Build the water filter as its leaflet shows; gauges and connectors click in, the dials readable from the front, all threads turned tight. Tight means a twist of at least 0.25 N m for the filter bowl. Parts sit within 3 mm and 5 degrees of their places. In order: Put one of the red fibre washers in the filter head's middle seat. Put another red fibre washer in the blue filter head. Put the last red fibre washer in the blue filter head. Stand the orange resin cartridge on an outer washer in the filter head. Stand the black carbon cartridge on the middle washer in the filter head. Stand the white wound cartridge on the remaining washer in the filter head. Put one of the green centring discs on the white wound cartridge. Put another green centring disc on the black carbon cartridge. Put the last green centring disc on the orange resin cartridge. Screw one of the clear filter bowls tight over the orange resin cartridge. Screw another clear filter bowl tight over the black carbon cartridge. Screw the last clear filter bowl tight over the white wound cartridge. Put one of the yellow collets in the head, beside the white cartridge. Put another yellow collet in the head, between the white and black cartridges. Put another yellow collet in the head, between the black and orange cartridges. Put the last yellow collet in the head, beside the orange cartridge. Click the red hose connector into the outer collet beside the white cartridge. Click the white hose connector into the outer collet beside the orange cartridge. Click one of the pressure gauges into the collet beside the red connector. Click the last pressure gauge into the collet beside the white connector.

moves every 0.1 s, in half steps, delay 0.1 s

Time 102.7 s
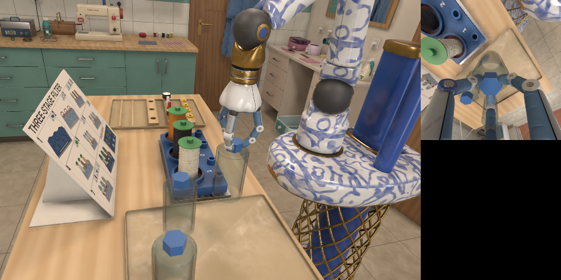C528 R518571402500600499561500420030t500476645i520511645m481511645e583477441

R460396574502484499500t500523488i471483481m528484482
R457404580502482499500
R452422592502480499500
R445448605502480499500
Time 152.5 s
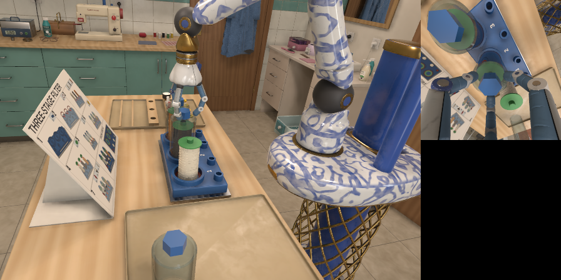C528 R486583450500600500566500425051t500466647i529517646m472516647e558484440

Rt500512500i490494500m510494500
Rt500505500i491495500m505497500
Rt500505500i495498500m504497500
Rt500506498i495497498m507496497
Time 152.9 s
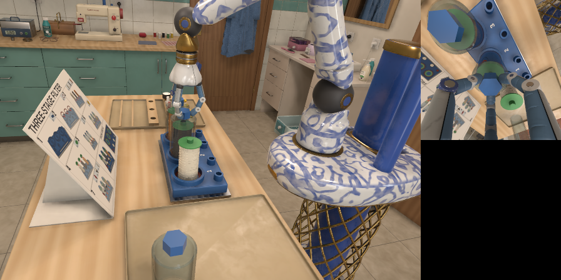C528 R485583450500600500566500425032t500475647i521512647m479512647e558484440

Rt500514494i486492492m517490491
Rt500520491i479488488m524486486
R500500500500508500500t500518492i480489489m522487488
R500498500500544500500t500518492i480488489m523486487
R502498499500584500500t500519491i479488488
R502500499500606500500t500520491i477488487m524484486
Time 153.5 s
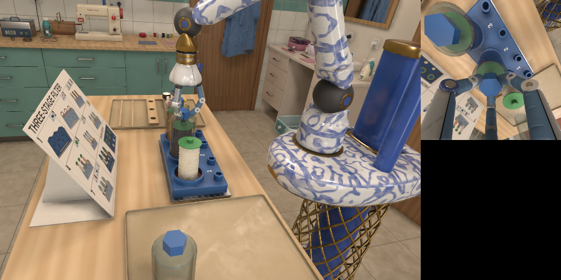C528 R485583450500600500548500412030t500476646i520511646m481512646e558485439

R502500499500610500500t500522489i474486485m526483483e498506476
R502500499500610500500t500525487i472485482m529481480
R502500499500610500500i471484481m531481479
R503500501497610499500t500525487e496510472
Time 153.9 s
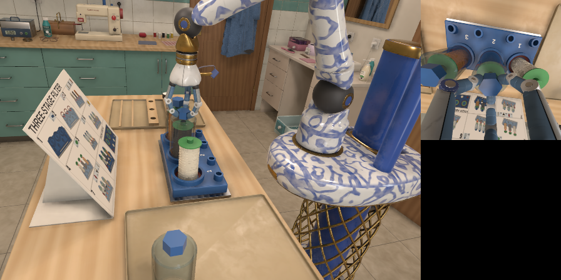C528 R485583450499600500469500405030t500476646i519511646m480512646e558486434

R503500501499608498500
R502500499500610500500
R502500499500610500500t500525487i471483480m531480478
R502500499499608498500e495514466
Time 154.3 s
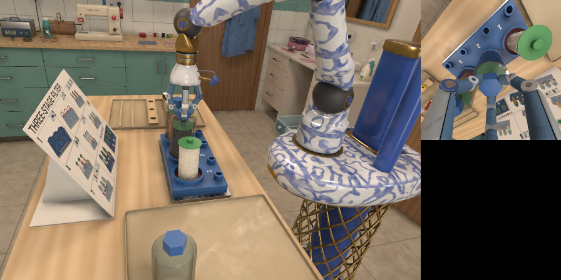C528 R485583450499600500409499458030t500477646i519511646m480512646e557488428

R502500499499608498500
R502500499500610500500e494520460
R504500500500610500500
R504500498500608500500
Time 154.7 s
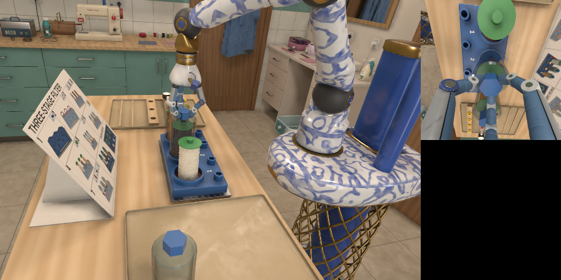C528 R485583450499600500407499536030t500477646i519511646m480512646e556492420

R504500498499608498500e492528459
R504500498499608498500
R504500498499610498500
R504500498500610500500e488534461
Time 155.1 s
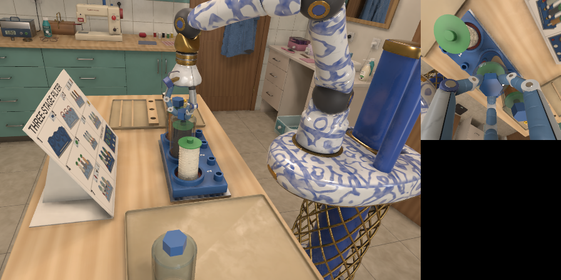C528 R485583450500600500462500592030t500477646i520512646m481513646e554498412

R504500498500608500500
R504500498500610500500m530478478
R504500498499610498500e484540466
R504500498499610498500
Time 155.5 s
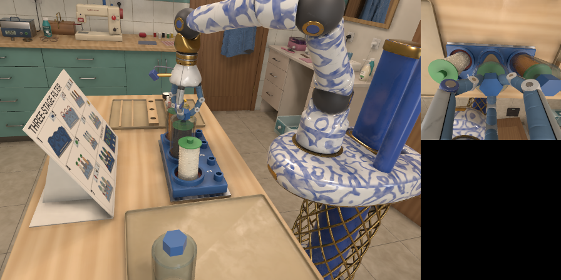C528 R485583451499600500541500591029t500477646i520511646m481513646e551506404

R504500498499608498500
R504500498500610500500e486542474
R502500499500602500500
R502500499499564498500i469485480m529478479
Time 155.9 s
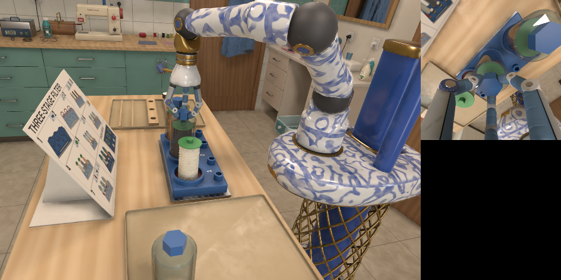C528 R485583451499600501594500534029t500477646i520511646m482512646e548514398

R502500499
hold
hold
R504500498500498500500t500514494i483492492m516488491
R504500498500494500500t500501500i499500500m501500500
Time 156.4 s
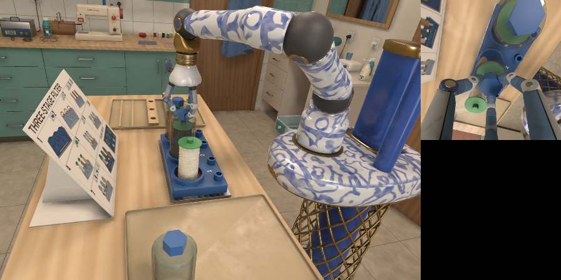C528 R485583451500600500599500515030t500477646i520511646m481512646e548515398

R502500499500490500500t500499500i501500500m499501500
R501500497500488500500t500499500i501501500m499501500
R502500499499476498500t500499500i501501500m499501500
R502500499499460498500t500498500i501501500m498501500e503490505
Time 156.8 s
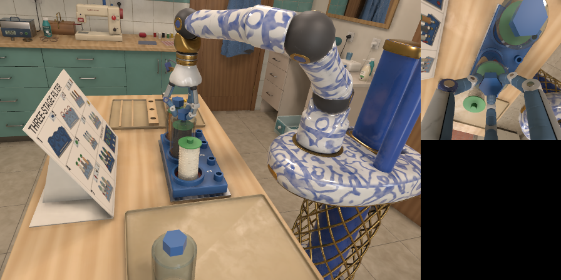C528 R485583450499600500597500522035t500474647i523512646m480513647e548514399

R500500500500434500500t500492500i507504500m492504500
R500500500501410502500t500491499i508505500m492504500
R501500502500400500500t500494500i508504500e513464525
R501500502500396500500t500499500i502502500
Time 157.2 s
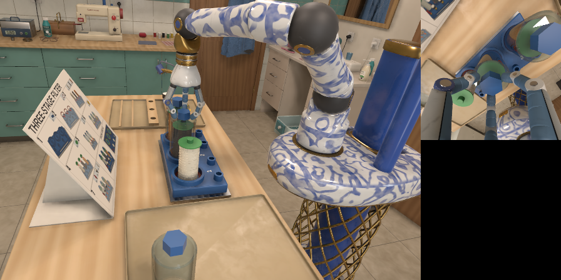C528 R486583450500600500572500569050t500466646i529517647m473516647e550508402

R500500500500396500500e512466527
R500498500500396500500i498499500
R500498500500396500500i499499500
R500498500498398501500e511468533
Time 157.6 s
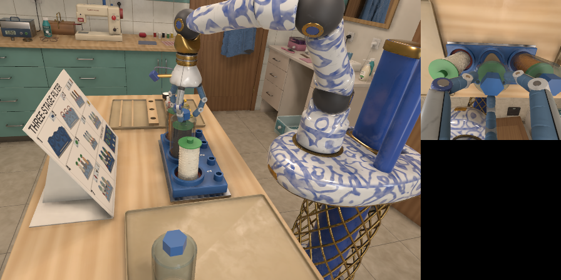C528 R486584450500600500502500600052t500466647i530517647m471517647e553500409

R501500502498398501500
R501500502501394502500
R498498501501394502500
R500498500500398500500e506478533
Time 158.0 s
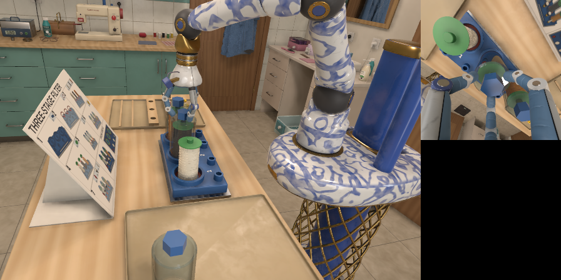C528 R486584450499600500432499573052t500466647i530517647m471517647e555494418

R500500500500398500500
R500500500500398500500
R500498500500398500500
R500498500500398500500e504486529
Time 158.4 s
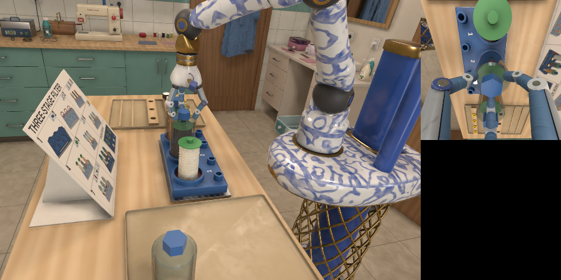C528 R486584450500600500400500505052t500466647i530517647m471517647e557489425

R500500500500398500500
R500500500500396500500
R499498503500398500500
R498498501500398500500e503492523
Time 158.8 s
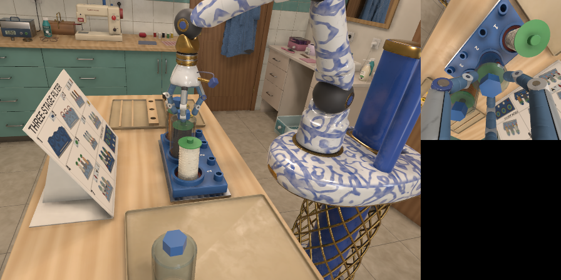C528 R486584450500600500425500434052t500466647i530517647m471517647e557487432

R500500500501396502500
R502500499500396500500
R501498502500396500500
R498498501500398500500
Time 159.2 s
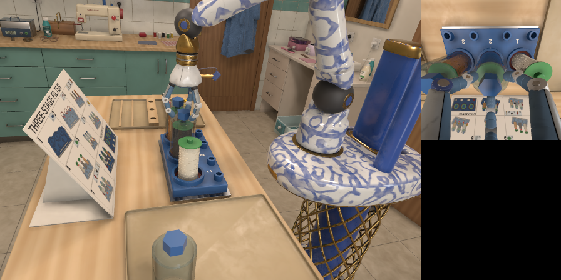C528 R486584450500600500493500400052t500466647i530517647m471517647e558485437

R499500498500398500500e500496513
R500500500500402500500
R500500500500440500500
R501498502501478502500
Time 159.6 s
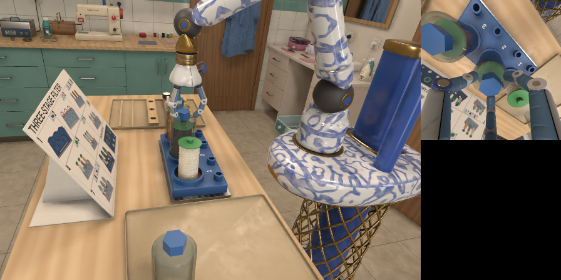C528 R485584450500600500560500420052t500466647i530517647m471517647e558485440

hold
hold
R500500500
hold
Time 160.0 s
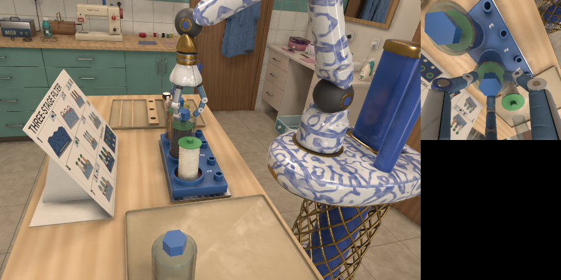C528 R485583450500600500563500422052t500466647i530517647m471517647e558484440

Rt500506500i495497500m505497500
Rt500511500i490495500m510494500
Rt500511500i490494500
Rt500507498i491495497m509495497
Rt500515493i482489490m519489490
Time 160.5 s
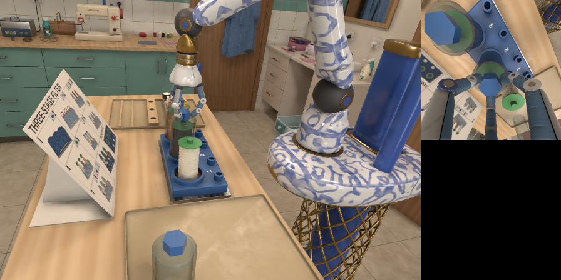C528 R485583450499600500563500422034t500475647i521512647m478513647e558484440

Rt500524488i473484482m529483481
R500500500500524500500t500519491i479488487m523486486
R500498500500568500500t500517492i481489489m521487488
R502498499499598498500i480489489m520487488
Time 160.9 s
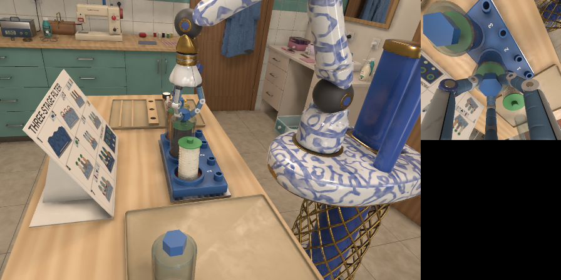C528 R485584450500600500552500415030t500476646i520511645m481512646e558485439

R502498499497608499500t500518491i479489488m521486487e498506476
R502498499500606500500t500521490i476487486m524484485
R502498499500606500500t500523488i473485483m527483481
R502500499500608500500t500524488i472484482m529482480
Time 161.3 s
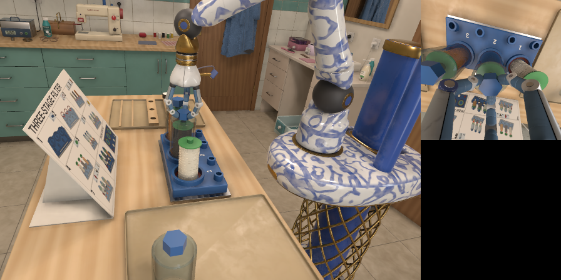C528 R485584450500600500476500403030t500476646i519511645m480512646e558486434

R503500501500608500500t500524487e498510471
R502498499500608500500
R502498499499610498500
R502500499497608499500e496514468
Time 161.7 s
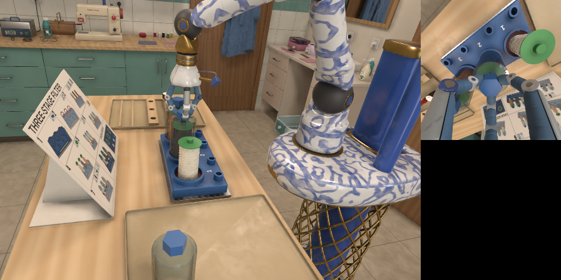C528 R485584450500600500413500450030t500477645i519511645m480512646e557488428

R502500499500608500500
R502498499500608500500
R502500499500608500500e494520463
R503500501499610498500
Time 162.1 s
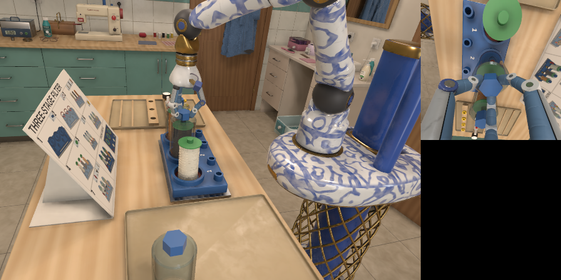C528 R485584450499600500404499528030t500477645i519512645m480513646e556492421

R504500498499608498500
R504500498500608500500t500523488m528480479e492528459
R504500498500608500500
R504500498499608498500
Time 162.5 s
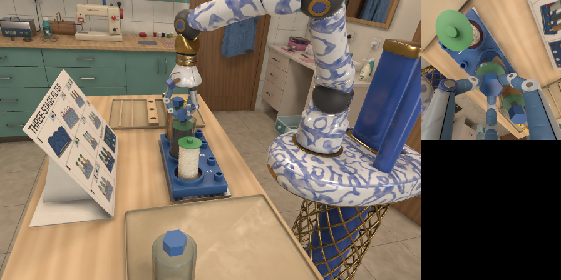C528 R485584450499600500454499589030t500477645i520512645m481513646e554498412

R504500498499610498500e488536461
R504500498499608498500
R504500498500608500500
R504500498500608500500i471484481m527480480e486540466
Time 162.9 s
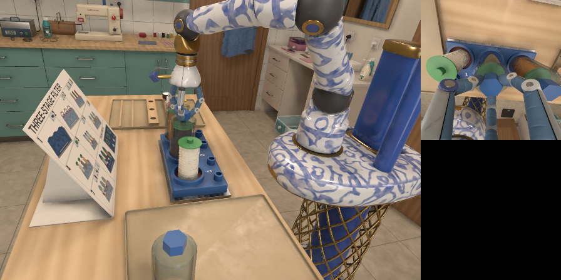C528 R485584451499600500532500595030t500477645i520511645m481513645e551505405

R504500498499608498500
R504500498499608498500
R504500498499608498500e485542476
R503500496499584498500
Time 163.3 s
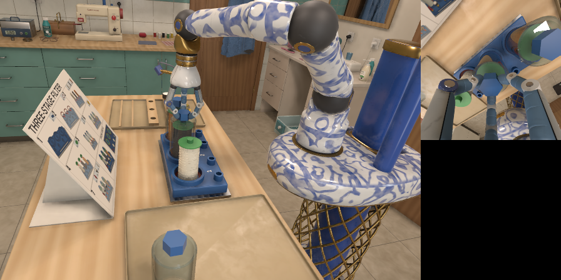C528 R485584451499600500591501542030t500477645i520511645m481512645e548514399

R503500496499542498500
hold
hold
R502500499500500500500i470486481m526480481
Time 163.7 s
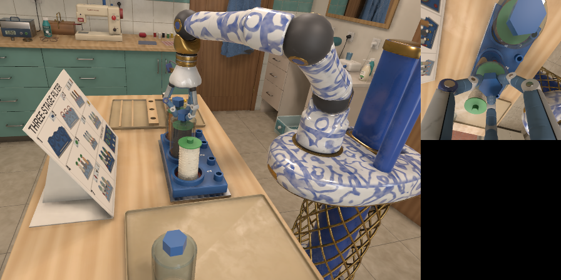C528 R485584451500600500599500515030t500477645i520511645m481512645e547516398

hold
hold
hold
R500500500500500500500
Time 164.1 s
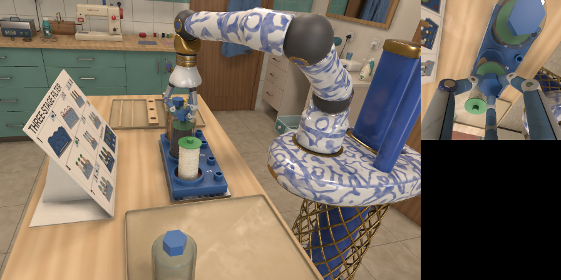C528 R485584451499600501599501514030t500477645i520511645m481512645e547516398

hold
hold
hold
Rt500522489i473485483m526482482
R502498499500496500500t500511495i486492493m513490493
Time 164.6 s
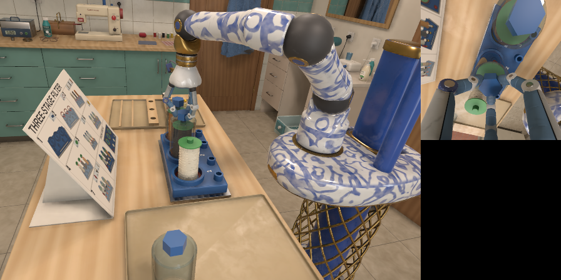C528 R485584451499600501599501514030t500477645i519511645m480512645e547516398

R503498496499492498500t500499500i500500501m501500500
R503498496499490498500i501500500m500501500
R501500497500488500500t500499500i501501500m499501500
R502500499500478500500t500499500i501501500m498501500
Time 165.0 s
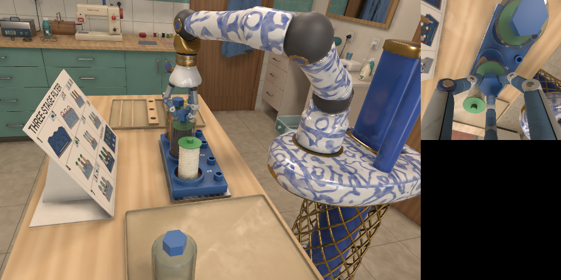C528 R485584450500600501598500521034t500474646i522513646m479512646e548515398

R502500499498460501500t500498500i501501500m497502500
R500500500498430501500t500493500i506504500m493504500
R500500500500402500500t500491500i508504500e509470520
R498500501500390500500t500494501i508504500m495503501
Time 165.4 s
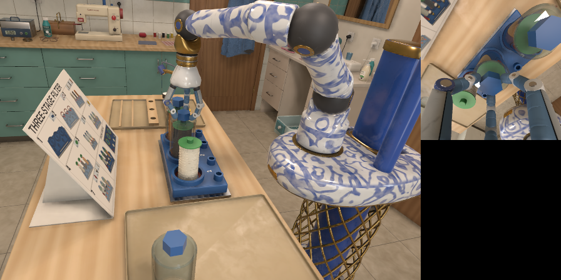C528 R485584450500600500577500564047t500467646i527516646m474515646e550510401

R501500502500388500500t500499501i503501501
R501498502501388502500e514460531
R501498502501388502500t500501500i499499500m499500500
R500498500500388500500
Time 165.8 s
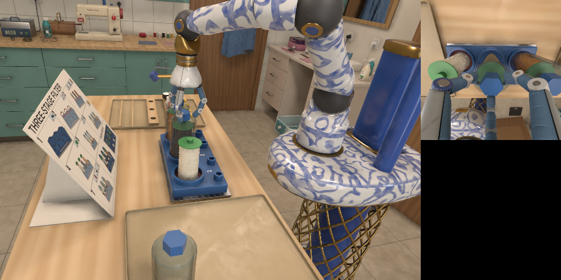C528 R486584450499600500504500600052t500466647i530517647m471517647e552501408

R500498500500386500500e511468537
R500498500500386500500
R500500500500388500500
R498498501500390500500e509472538
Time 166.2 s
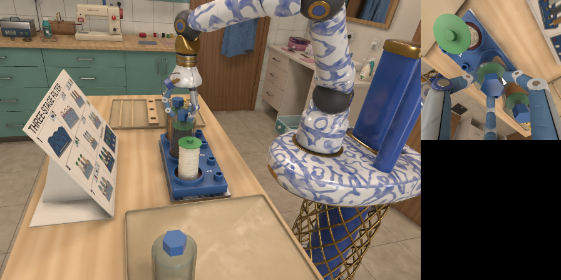C528 R486584450500600500428500569051t500466647i529517646m471517647e555494417

R500498500498390501500
R500500500500388500500
R501500502500394500500e506484533
R500498500500436500500
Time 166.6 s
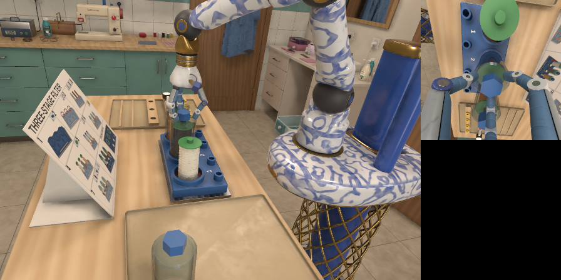C528 R486584450500600500400500495051t500466647i529517646m471517647e556490425

R499498498500476500500
R500500500
hold
hold
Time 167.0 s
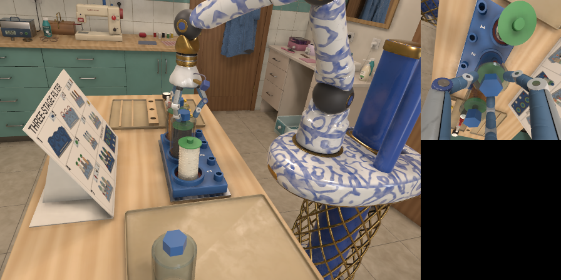C528 R485584450500600500401500484051t500466647i529517646m471517647e556489426

hold
Rt500506500i495498500m505497500
Rt500512500i490495500m510495500
Ri490494500m510494500
Rt500507498i491495497m509495497
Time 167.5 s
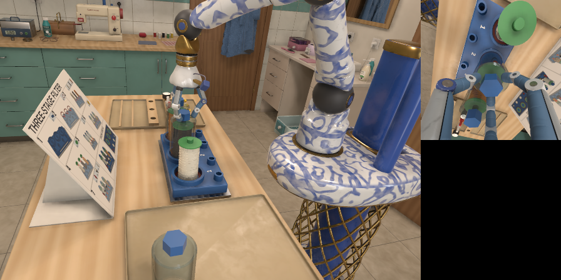C528 R485584450500600500401500484034t500476647i522513647m477513647e556489426

Rt500513493i483490491m518489490
Rt500516492i479488488m522487487
R500498500500522500500
R500498500500562500500m522488488
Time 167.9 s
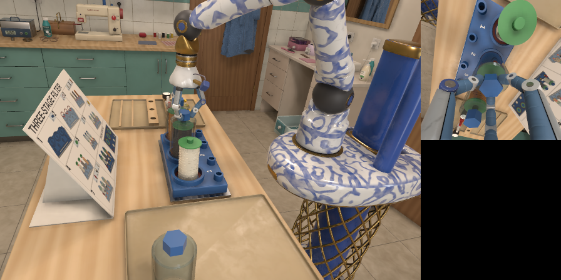C528 R485584450500600500400500491030t500478645i520511645m479512646e556490425

R502498499500588500500m521487488
R502498499500596500500t500517492i478489488m522486487e496518463
R502498499500600500500t500519490i475487485m525484484
R502498499500600500500t500521489i472485483m528482482
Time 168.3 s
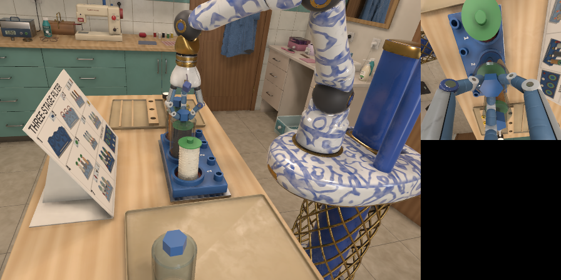C528 R485584450500600500417500556030t500478645i520511645m479513646e555493418

R503498501500600500500t500522488i471484481m529482480e492526464
R503498501500598500500
R503498501500598500500
R503498501500598500500e490532465
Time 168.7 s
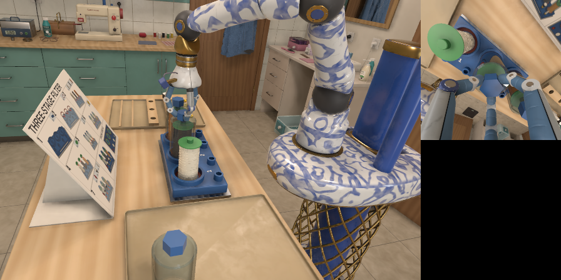C528 R485585450499600500476500597030t500478645i521511645m480513645e553499411

R503498501499598498500
R503498501499598498500
R503498501500590500500i470486481m527481481
R504498500502578499500e490530473
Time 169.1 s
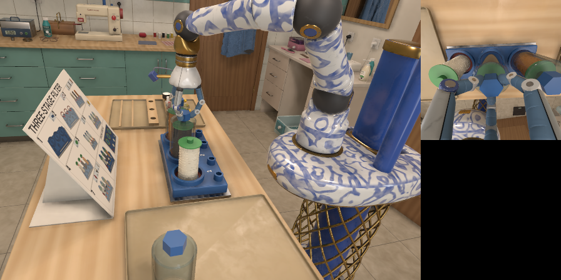C528 R485585450499600500545501589030t500478645i521511645m480512645e551505405

R504498500499564498500
R504498500499552498500
R504498500500542500500
R504498498500536500500
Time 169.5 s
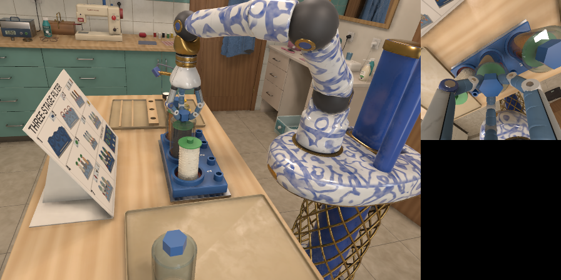C528 R485585450499600500577501564030t500478645i521511645m480512645e549510401

R504498498499532498500
R504498498499532498500e493516492
R504498500499532498500i469487481m527480481
R504498500500532500500
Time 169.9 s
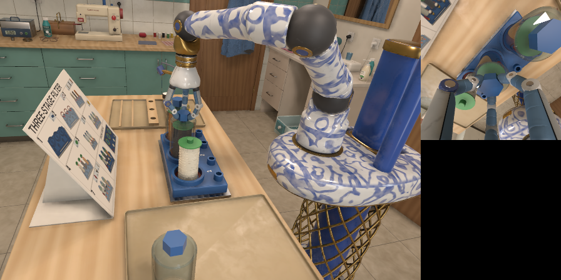C528 R485585450500600500590500544030t500477645i522509645m481513645e548513400

R504498500500532500500i468489480m525479481
R504498498499532498500
R502498499499528498500i466491480m523478482
R503498501500520500500
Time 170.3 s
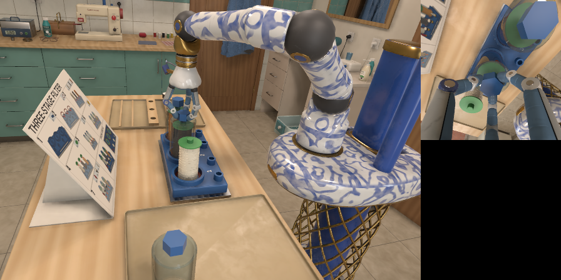C528 R485585450499600500597501523030t500477645i524507645m484514645e548515398

R502500499500498500500i464493480m521476482
hold
Ri463495480m520475482
hold
